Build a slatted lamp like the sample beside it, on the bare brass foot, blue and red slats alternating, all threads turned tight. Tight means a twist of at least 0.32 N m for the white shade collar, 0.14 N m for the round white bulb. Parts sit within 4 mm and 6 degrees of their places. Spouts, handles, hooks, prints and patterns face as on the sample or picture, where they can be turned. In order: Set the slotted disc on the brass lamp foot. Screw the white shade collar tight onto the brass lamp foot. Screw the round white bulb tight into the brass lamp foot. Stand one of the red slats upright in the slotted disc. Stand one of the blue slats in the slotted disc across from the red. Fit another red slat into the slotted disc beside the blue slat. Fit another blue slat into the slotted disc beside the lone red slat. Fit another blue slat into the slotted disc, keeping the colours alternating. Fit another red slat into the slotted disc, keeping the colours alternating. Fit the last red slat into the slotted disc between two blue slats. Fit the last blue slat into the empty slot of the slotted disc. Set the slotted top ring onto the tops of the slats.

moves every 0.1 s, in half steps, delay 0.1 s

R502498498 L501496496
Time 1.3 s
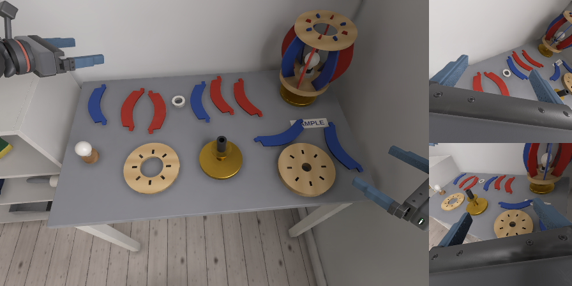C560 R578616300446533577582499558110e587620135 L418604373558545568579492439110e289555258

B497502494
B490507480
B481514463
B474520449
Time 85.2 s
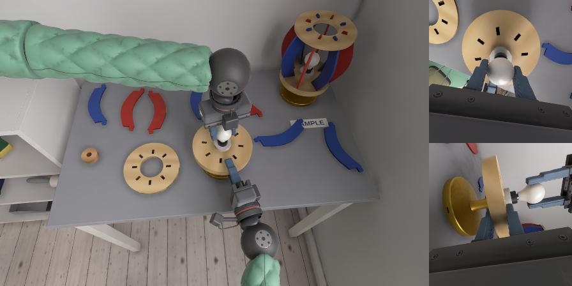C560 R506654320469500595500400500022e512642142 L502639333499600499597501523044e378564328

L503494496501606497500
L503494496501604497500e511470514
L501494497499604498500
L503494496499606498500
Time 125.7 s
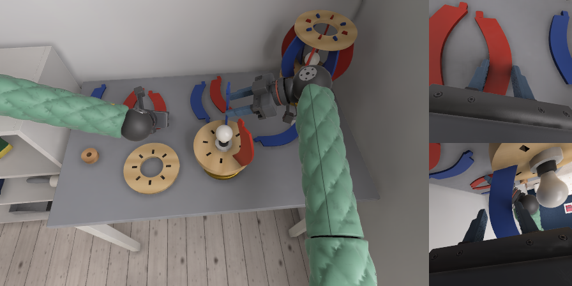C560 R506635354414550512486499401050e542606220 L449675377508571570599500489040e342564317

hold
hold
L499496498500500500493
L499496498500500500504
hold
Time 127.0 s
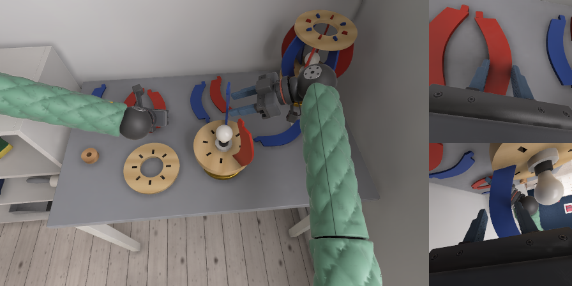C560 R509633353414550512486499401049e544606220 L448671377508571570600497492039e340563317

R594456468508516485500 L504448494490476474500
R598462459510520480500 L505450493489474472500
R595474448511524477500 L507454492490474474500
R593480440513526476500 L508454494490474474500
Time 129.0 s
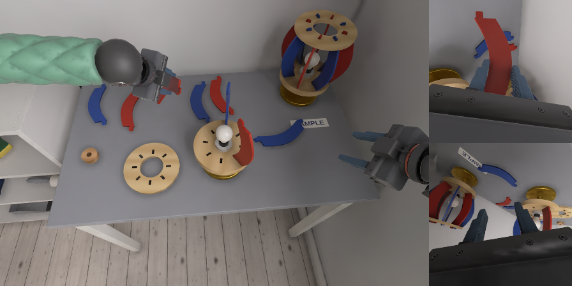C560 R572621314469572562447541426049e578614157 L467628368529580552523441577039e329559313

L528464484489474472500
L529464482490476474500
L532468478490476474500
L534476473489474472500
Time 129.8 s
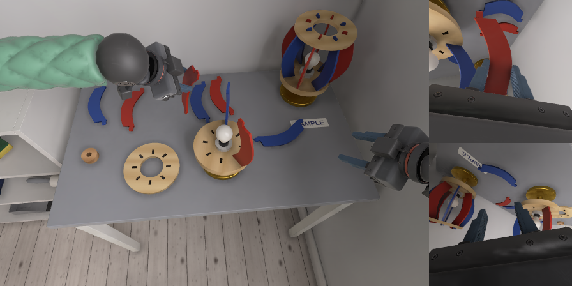C560 R572621314469572562447541425049e578614158 L480617359541574553469456585039e333568310

L529504464490476474500
L532510460490476474500
L527512465493482481500
L522510472497490488500
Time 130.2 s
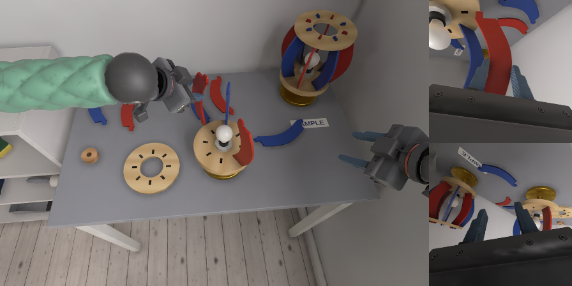C560 R572621314469572562447541425049e578614158 L486619352545571555447472580039e336578306

L512504483
L505500491499498498500
hold
L499496498
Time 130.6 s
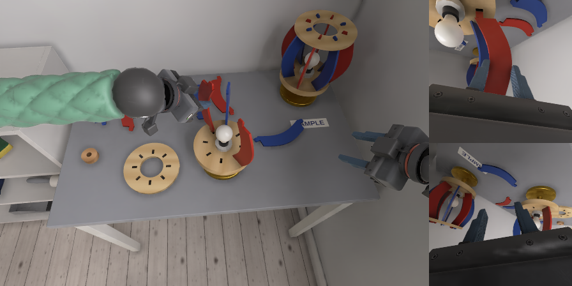C560 R572621314469572562447541425049e578614158 L489621349546569556442476578039e338583303

hold
L501498497503502501500
L504500498
L504502498503502501500
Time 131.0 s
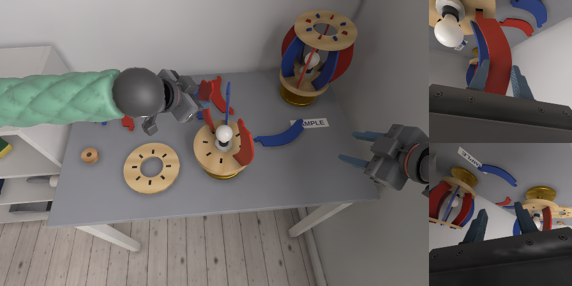C560 R572621314469572562447541425049e578614158 L489621349546569556442476578039e338583303

L503502496
L500506496
L499506498
L499504498
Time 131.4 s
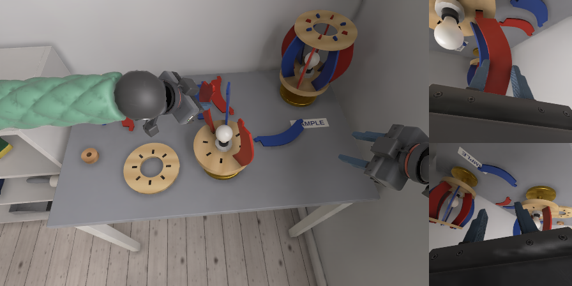C560 R572621314469572562447541425049e578614158 L490622349546569556443475578039e339583303

L501502497
hold
hold
hold
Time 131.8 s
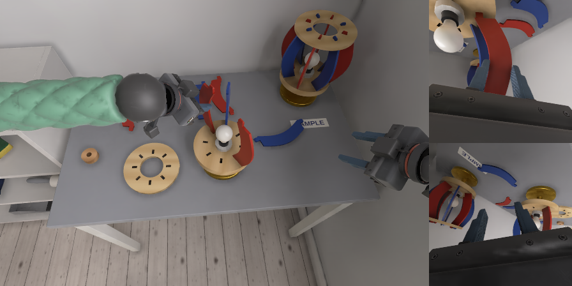C560 R572621314469572562447541425049e578614158 L490623349547568556442475578039e339584303

L501502497
L501508497
L498514496
L498518496
L501518497
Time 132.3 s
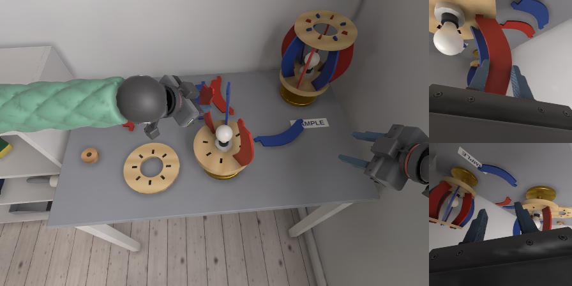C560 R572621314469572562447541425049e578614158 L490625349547568556442476578039e338585302

L501512497
L501510497
hold
hold
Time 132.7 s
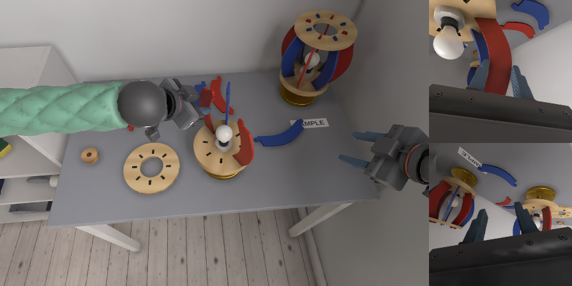C560 R572621313469572562447541426049e578614158 L490626349547568557442475578039e339585301

L499510498499500503511
hold
hold
hold
hold
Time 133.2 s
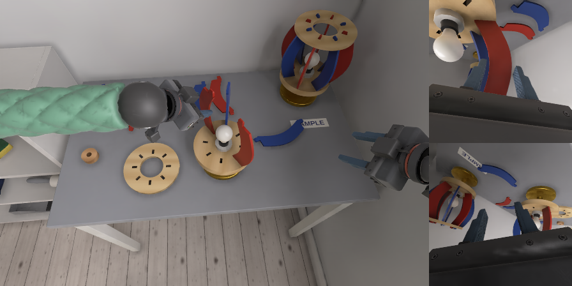C560 R572622314469572562447541425049e578614158 L489628349547568556443475578050e339586301

hold
hold
hold
hold
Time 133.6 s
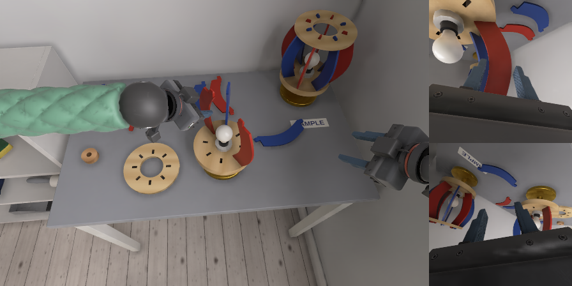C560 R572621314469572562447541425049e578614158 L489628349546568556443475578050e339586301

hold
L494488492
L481478485e487484506
L456468481500502504500
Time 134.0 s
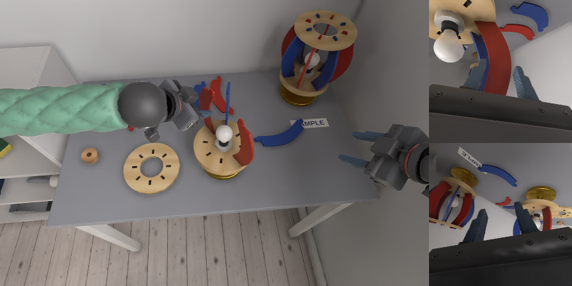C560 R572622314469572562447541425049e578614158 L489627348546569556443475578050e338585301

L437464484501506511500
L427468491502514519500
L423478497502518528500
L427490504501520530500
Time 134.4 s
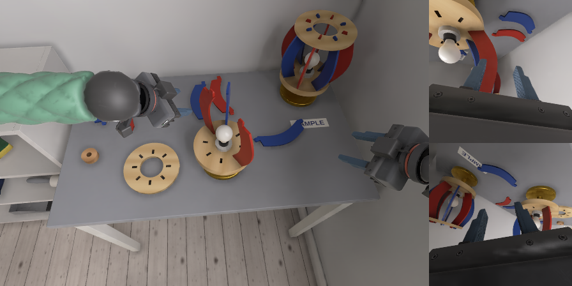C560 R572621313469572562447541425049e578614158 L475621346543572554451468581050e327574302

L431498509501522530500
L431506513504522531500
L431510518504520531500
L432518520504520531500
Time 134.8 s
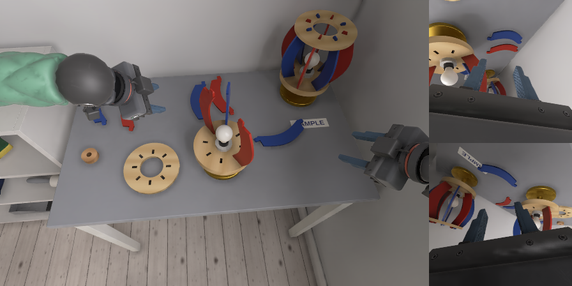C560 R572621314469572562447541425049e578614158 L460621348534580550473458586050e318561304

L435520522504520531500
L435524522502522532500
L438526523502522532500
L437528526504520531500
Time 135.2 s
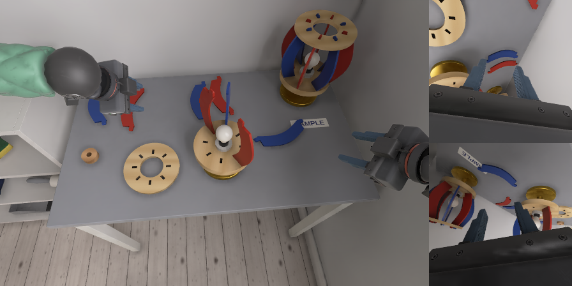C560 R572621314469572562447541425049e578614158 L446627354522586547497452588050e313553304

L441526526503520530500
L437528526502520532500e499484507
L437526526504520531500
L440526527504520531500
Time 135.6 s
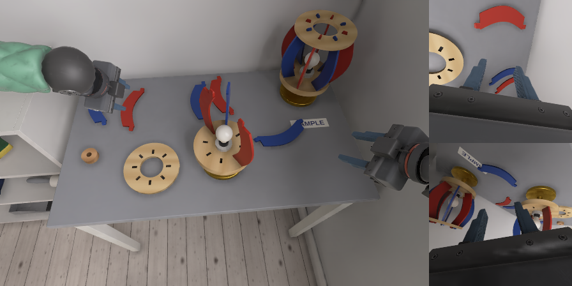C560 R572621314469572562447541425049e578614158 L432633360509588546521453585050e310548304

L439526525504520531500
L440524527504520531500
L437524526504522531500
L440524527503522530500
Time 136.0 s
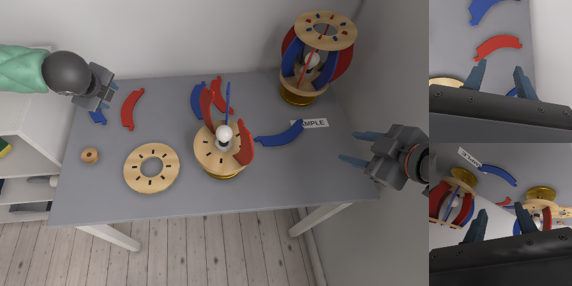C560 R572621314469572562447541425049e578614158 L419640366496587548545458579050e309545304

L440526527504520531500
L441526526504520531500
L441528526504522531500
L443532525503520530500
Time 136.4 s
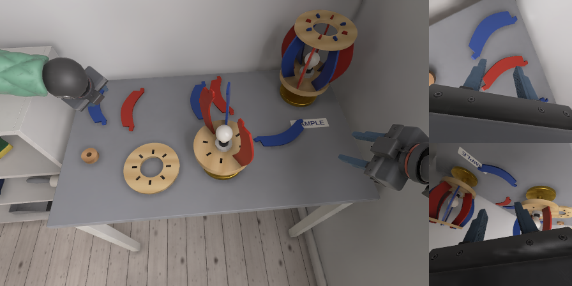C560 R572621314469572562447541425049e578614158 L406646372485584552565469569050e308544303

L445534524504520531500
L450540522504522531500
L456544519504522531500
L463552516504520531500
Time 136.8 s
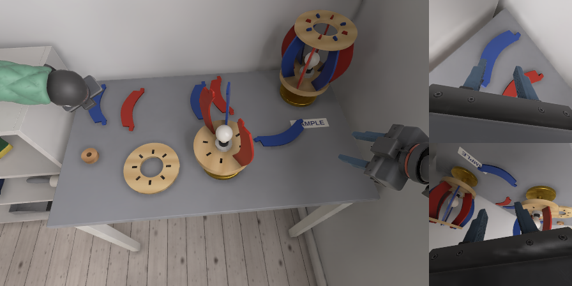C560 R572621314469572562447541425049e578614158 L395655378475578557580484557050e309546303

L473552513503518530500
L483544506501514521500e530530512
L492532502502510514500
L497514499
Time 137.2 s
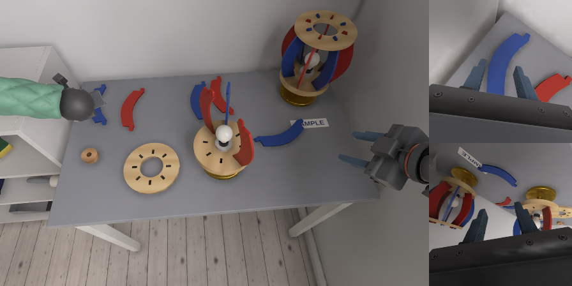C560 R572621314469572562447541425049e578614158 L390666381468572562588499547050e313551304

L500502496501502502500
hold
L501496497
hold
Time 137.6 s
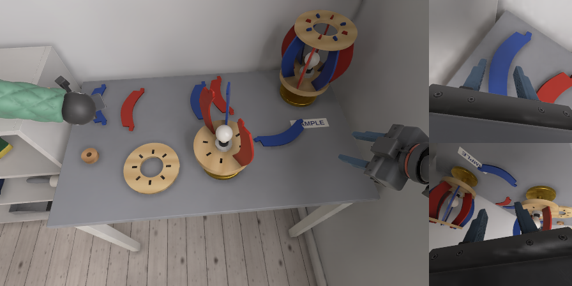C560 R572621313469572562447541425049e578614158 L389667381468571563589500545050e314553305

hold
L500502500500500500505
L499510503
L498518505
L496520506502498499500
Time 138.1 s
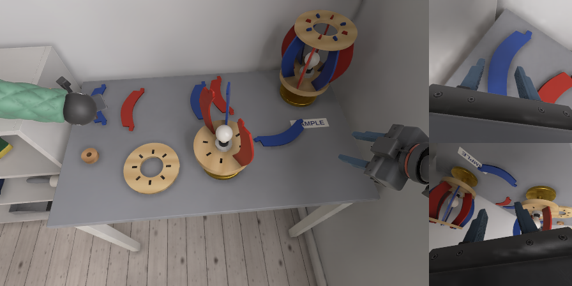C560 R572621314469572562447541425049e578614158 L390669381468571563589500545055e314554305

L497518504
L498516501
L501510497
L501506497
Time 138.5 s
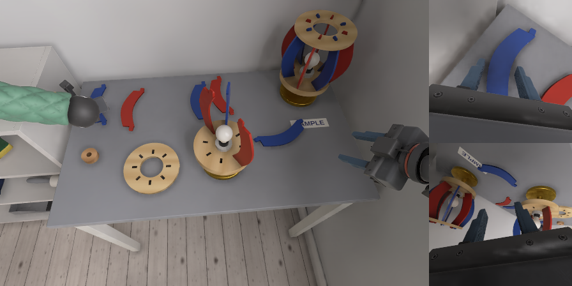C560 R572621314469572562447541425049e578614158 L389673383468571563589500546055e316556305

hold
hold
hold
L501496497500500500493
hold
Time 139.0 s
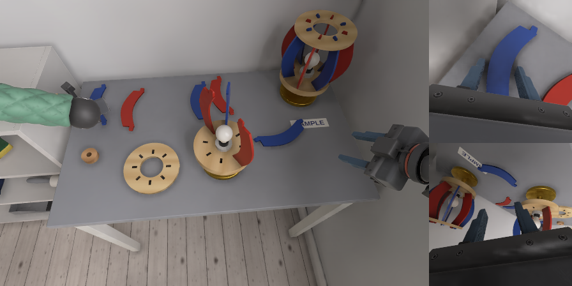C560 R572621314469572562447541425049e578614158 L389675383468571563589500546055e317557305

hold
L499496498501500502493
hold
L501496497500500500493
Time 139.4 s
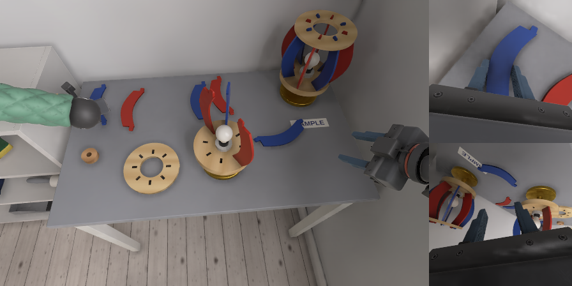C560 R572621314469572562447541425049e578614158 L389675383467571563589500546041e317557305

hold
hold
hold
L499496498500500500493
L499496498500500500504
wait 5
R496490506 L502478495499498498500
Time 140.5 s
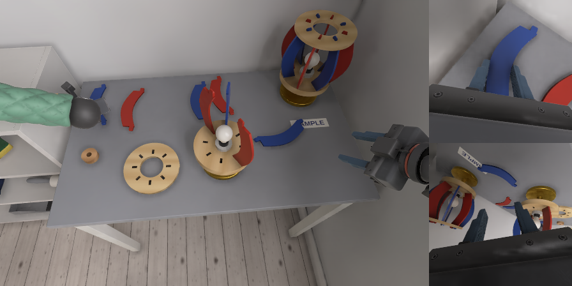C560 R572621314469572562447541425049e578614158 L389674383468571563589500546039e317557305

R492484515499500498500e492498535 L506456490495496494500
R486490527497496493500 L515430484489490487500
R482502533495492485500 L525418474482486482500
R482514533492488479500 L538412464478482477500
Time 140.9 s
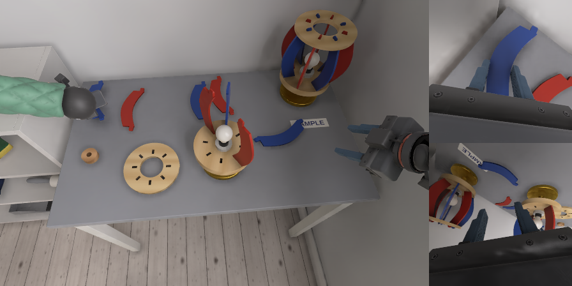C560 R570620318470575560450541424049e577614162 L391665381469576557586497550039e314552305

R483524530491486478500 L548418452477482475500
R486528527491486476500 L557432444477482475500
R486528527491486476500 L566440439477480476500
R488528526489488477500 L571450435477480476500
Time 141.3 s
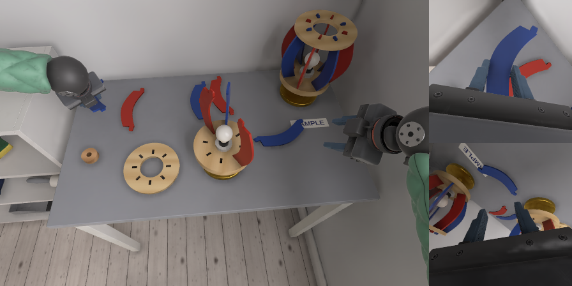C560 R566626325478583552465543417049e579610172 L402649371478589540578492562039e309544304

R488528526489488477500 L575454430477482476500e515500513
R487526528491486478500 L577458430476482474500e515502513
R486526527491486478500 L577462430476480474500e517508512
R488526526491486476500 L578462427477480475500
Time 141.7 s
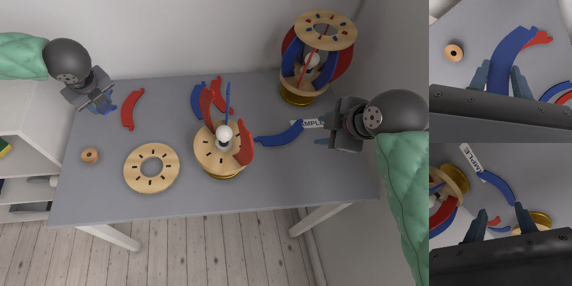C560 R563633332488589544481541411049e579606182 L417640357490597522567490574039e310542306

R486526527491486476500 L581460428477482475500
R488526526491488476500 L579462429477482475500
R487526528491488476500 L581460428476480474500
R487526528491486478500 L577462430476482474500
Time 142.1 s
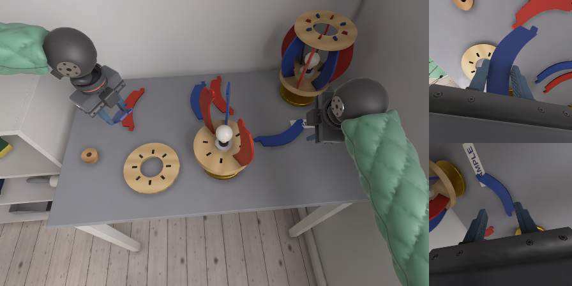C560 R561639338501593536497536407049e578602192 L434633342506600505554492584039e312544307

R489526528491486478500 L579460429476482474500
R488526526491486476500 L580460431477482475500
R488526526491486476500 L582458430477480475500
R491530522491486478500 L581462432477480475500e524526508
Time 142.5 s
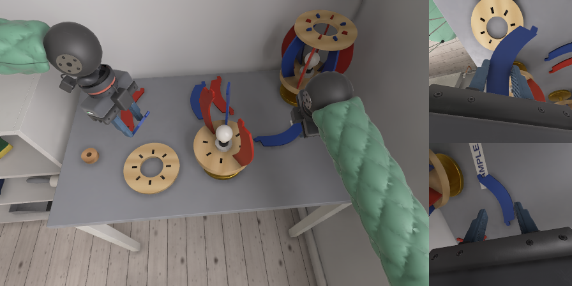C560 R558645345513594530513529405049e575599202 L450625328524597491541498591039e315548308

R491532522491486476500 L585462432478482473500e527528509
R493534519491488476500 L588464438478482473500
R493536517491486476500 L593470444476482474500
R497538512491486478500 L596480456477482475500
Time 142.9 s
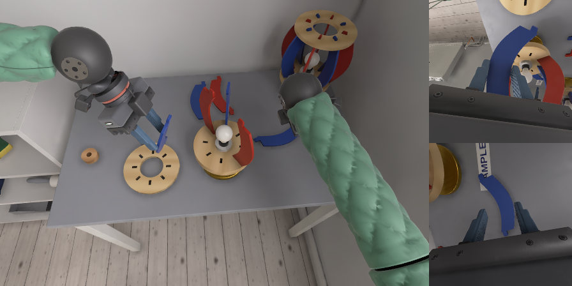C560 R556653350527593525526518405049e570596211 L468618315544588480528508596039e319553309

R496540511490486478500 L601492469477480476500
R501540506491488478500 L601506485479482475500
R498538505491488478500 L598514497480482476500
R500534500494490483500 L577516507485486483500
